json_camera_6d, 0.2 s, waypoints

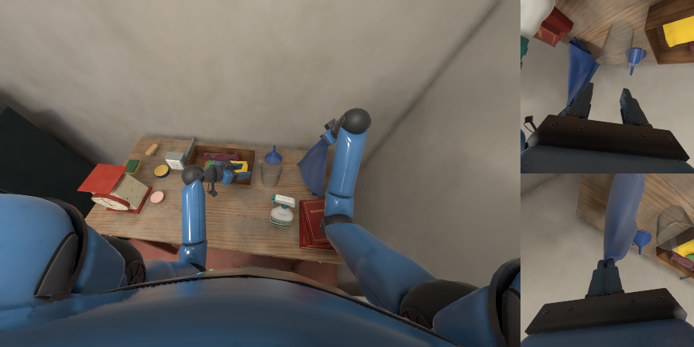R 274 -145 712, 3 0 100, -82 57 3, 5. L -72 -13 749, 69 -9 72, -61 -60 52, 50. Base. Camera 885, 0 -56 -83
{"right": {"position": [0.274, -0.145, 0.712], "rotation": [0.574, 0.819, -0.019, -0.819, 0.574, 0.026], "gripper": 0.005}, "left": {"position": [-0.072, -0.013, 0.749], "rotation": [-0.381, 0.795, 0.472, -0.612, -0.599, 0.516], "gripper": 0.050}, "base": [0.000, 0.000, 0.000]}

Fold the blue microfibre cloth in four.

{"right": {"position": [0.272, -0.150, 0.681], "rotation": [0.665, 0.745, 0.052, -0.747, 0.662, 0.064], "gripper": 0.005}, "left": {"position": [-0.073, -0.012, 0.749], "rotation": [-0.384, 0.779, 0.496, -0.576, -0.622, 0.530], "gripper": 0.050}, "base": [0.000, 0.001, 0.000]}
